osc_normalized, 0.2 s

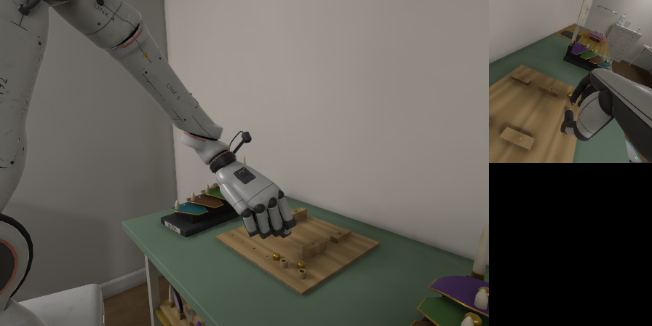R 558 151 65, 30 3 -95, 22 -98 3, 11, tips 24 44 155, 25 90 157, 9 62 106, -14 57 94, -30 55 85. Camera 227 -386 379, 42 88 -22, 90 -44 -1

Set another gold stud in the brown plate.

[0.024, -0.258, -0.074, 0.000, 0.004, -0.105, 0.83, 0.000, 0.000, 0.000, 0.000, 0.000, 0.000, 0.000, 0.000, 0.000, 0.000, 0.000, 0.000, 0.000, 0.000, 0.000]
